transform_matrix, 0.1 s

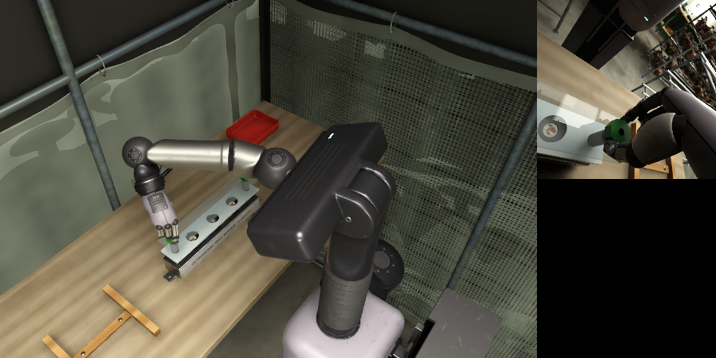R 496 -33 132, 0 0 -100, -91 42 0, 14, tips 13 21 104, 13 58 105, 6 37 53, -9 36 47. Base. Camera -95 355 977, 44 -55 -71, -79 -62 -1
matrix: -0.425 -0.905 0.004 0.496 -0.905 0.425 -0.001 -0.033 -0.001 -0.004 -1.000 0.132; gripper: 0.014; thumb: 0.013 0.021 0.104; index: 0.013 0.058 0.105; middle: 0.006 0.037 0.053; ring: -0.009 0.036 0.047
base: 0.000 0.000 0.000

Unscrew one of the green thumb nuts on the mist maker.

matrix: -0.532 -0.846 0.003 0.497 -0.846 0.532 0.000 -0.033 -0.001 -0.003 -1.000 0.132; gripper: 0.000; thumb: 0.013 0.023 0.104; index: 0.013 0.056 0.105
